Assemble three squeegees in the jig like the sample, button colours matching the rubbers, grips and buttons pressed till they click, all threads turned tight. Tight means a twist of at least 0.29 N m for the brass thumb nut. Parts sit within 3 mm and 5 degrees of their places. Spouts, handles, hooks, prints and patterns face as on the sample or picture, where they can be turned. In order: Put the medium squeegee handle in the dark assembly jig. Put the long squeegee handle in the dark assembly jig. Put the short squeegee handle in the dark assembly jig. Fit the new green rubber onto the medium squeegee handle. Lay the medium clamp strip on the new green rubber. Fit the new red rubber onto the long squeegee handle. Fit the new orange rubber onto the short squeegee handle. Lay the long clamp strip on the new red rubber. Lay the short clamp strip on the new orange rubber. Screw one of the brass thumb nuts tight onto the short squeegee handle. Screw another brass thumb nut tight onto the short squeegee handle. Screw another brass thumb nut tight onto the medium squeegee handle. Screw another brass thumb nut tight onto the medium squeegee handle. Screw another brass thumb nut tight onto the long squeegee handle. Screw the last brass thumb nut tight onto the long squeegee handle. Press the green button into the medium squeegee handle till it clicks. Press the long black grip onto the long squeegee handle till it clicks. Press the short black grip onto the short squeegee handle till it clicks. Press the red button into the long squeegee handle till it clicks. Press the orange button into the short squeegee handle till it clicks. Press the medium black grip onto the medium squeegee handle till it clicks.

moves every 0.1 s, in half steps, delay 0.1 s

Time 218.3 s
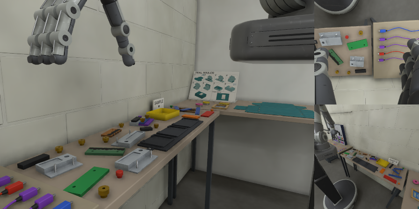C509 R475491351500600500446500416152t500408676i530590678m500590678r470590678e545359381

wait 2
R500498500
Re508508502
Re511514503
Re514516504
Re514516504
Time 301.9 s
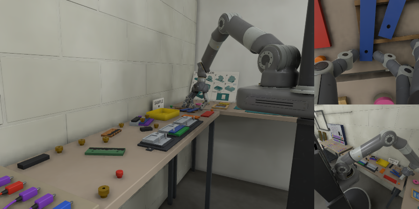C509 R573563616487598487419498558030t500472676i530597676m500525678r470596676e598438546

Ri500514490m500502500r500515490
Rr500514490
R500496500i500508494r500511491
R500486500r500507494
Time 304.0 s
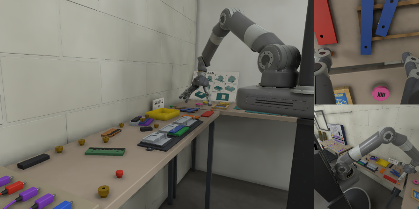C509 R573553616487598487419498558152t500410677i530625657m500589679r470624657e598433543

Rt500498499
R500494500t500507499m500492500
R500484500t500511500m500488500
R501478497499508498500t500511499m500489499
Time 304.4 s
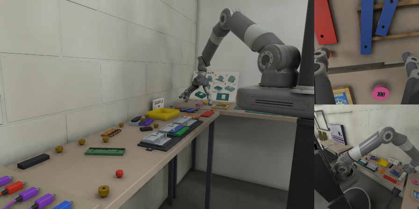C509 R573552616487598487419498558149t500413677i530625657m500585679r470624657e598432543

R501480490498522497500t500509499m500490499
R503488482498540492500t500507500m500489500
R508496474496558489500t500506500m500488500
R508498470495574487500t500506500m500488500
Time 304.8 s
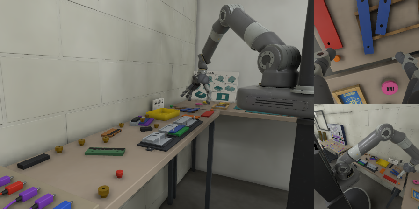C509 R574549614488599488430501571126t500423676i530625657m500573678r470624657e597429540

R508502466495584487500t500507499m500488500
R509502463495586487500t500508499m500488500
R511504464495588487500t500508499m500488500
R510504465497588488500t500509500m500488499
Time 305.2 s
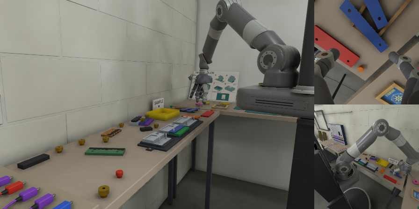C509 R576549606491599490494509599101t500432676i530625657m500556678r470624657e590424533

R509504463497588488500t500509500m500488493
R509502463497588488500t500510500m500488488
R510504465498588489500t500510500m500494492
R510504465499588491500t500510500m500496492
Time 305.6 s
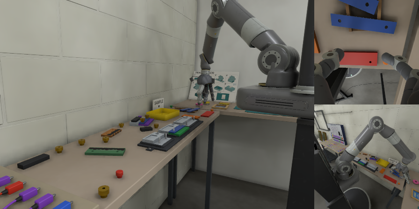C509 R578550598495600494559508580074t500442676i530625657m500540669r470624657e582421525

R510504465499588491500t500510497m500497494
R509504463499588491500t500512490e452504461
R509504463501588490500t500512486
R510506465502588492500t500509494i500499501m500496499r500500501
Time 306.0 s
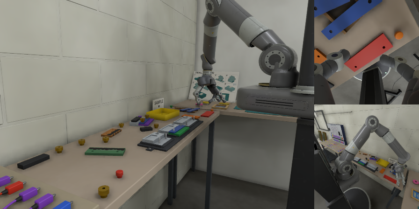C509 R580551590498600496597503524057t500455670i530625657m500536662r470624657e574420517

R511508466503584494500t500508502i500495504m500487496r500496504
R509516472503574494500t500498501i500500499m500501500r500501500
R505526476502556496500t500500494i500501499r500501499
R504530486501534497500
